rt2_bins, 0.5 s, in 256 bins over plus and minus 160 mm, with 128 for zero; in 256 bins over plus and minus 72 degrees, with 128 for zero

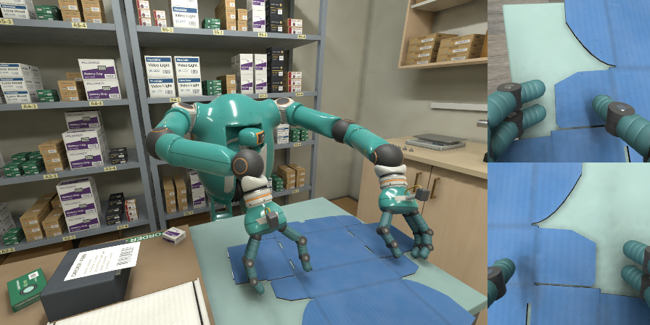R 701 -144 30, 50 10 -86, -6 -99 -15, 92, tips 0 -55 145, 12 54 147, -12 53 146. L 745 157 26, 57 -27 -77, -25 -96 14, 39, tips 0 29 145, 12 -28 147, -12 -27 146. Base. Camera 1036 -342 392, -90 33 -30, 35 94 -3

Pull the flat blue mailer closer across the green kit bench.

0 116 129 131 128 128 128 69 128 128 128 128 128 128 128 128 128 116 130 132 128 129 128 174 128 128 128 128 128 128 128 127 129 128 128 128
